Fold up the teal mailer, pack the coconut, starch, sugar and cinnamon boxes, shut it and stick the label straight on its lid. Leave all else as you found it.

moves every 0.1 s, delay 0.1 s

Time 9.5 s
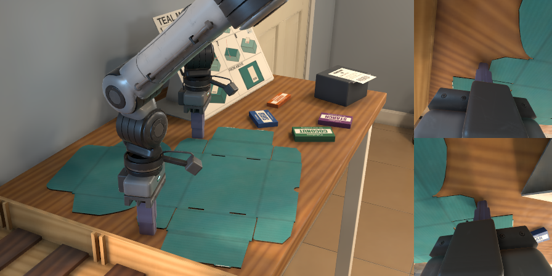C526 R493653564500600500520500598000e546534585 L473653464500600499520501598000e514532428

R500494497 L502494506
R500487496 L502487507
R498480493 L501480509
R497479491 L501479509
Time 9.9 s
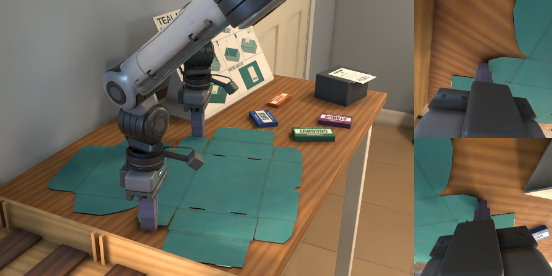C526 R494650564500600501520499598000e546533587 L473650465500600499520501598000e513531426

R499492498 L500492502
R501507506 L499507494
R502516508 L500516492
R501518504 L500518496
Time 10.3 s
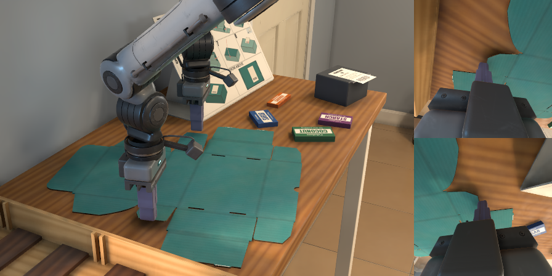C526 R494648565500600500520500598000e547533589 L473648464500600500520500598000e513531424

R500512498 L500512502
R499503495e495499494 L501503506
R498497495 L500497505
R498493496 L500493504e496494497
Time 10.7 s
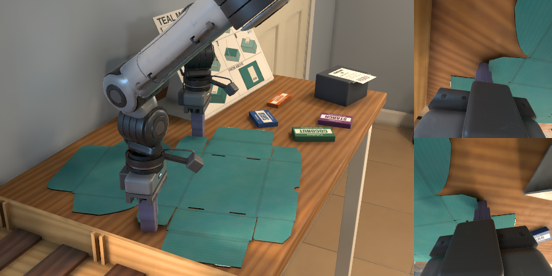C526 R494652564500600500520500598000e546534586 L473652465500600500520500598000e514532428

R499486494 L501486506
R498480491 L502480510
R497476485 L503477515
R495475479 L504476521
